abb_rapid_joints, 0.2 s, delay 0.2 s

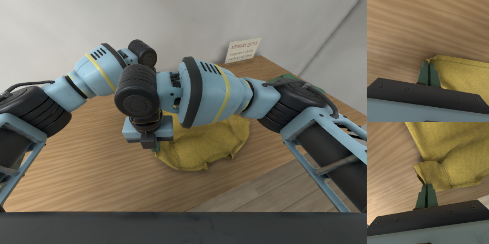R joints 116 1 -80 101 86 -99 95, 384 85 883, -2 4 -100, 8 -100 -4, 3. L joints 113 19 -77 68 71 -94 67, 655 144 843, 13 6 -99, 36 -93 -1, 4. Torso joints 333. Base. Head 0 52. Camera 213 0 1226, 62 0 -79, 0 -100 0
T_ROB_R: MoveAbsJ [116.0,0.5,-80.0,101.2,86.4,-98.6,95.4], vmax, fine, tool0;
T_ROB_R: g_MoveTo 2.8;
T_ROB_L: MoveAbsJ [113.1,19.5,-76.6,67.9,70.5,-93.6,67.3], vmax, fine, tool0;
T_ROB_L: g_MoveTo 3.7;
Set_torso [332.8];
Set_base [0.0,0.0,0.0];
Set_head [0.1,51.9];

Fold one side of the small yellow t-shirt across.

T_ROB_R: MoveAbsJ [116.6,7.0,-75.4,104.9,89.8,-99.2,86.9], vmax, fine, tool0;
T_ROB_R: g_MoveTo 4.9;
T_ROB_L: MoveAbsJ [115.0,16.0,-77.5,65.4,69.1,-95.5,68.0], vmax, fine, tool0;
T_ROB_L: g_MoveTo 0.0;
Set_head [0.2,51.9];
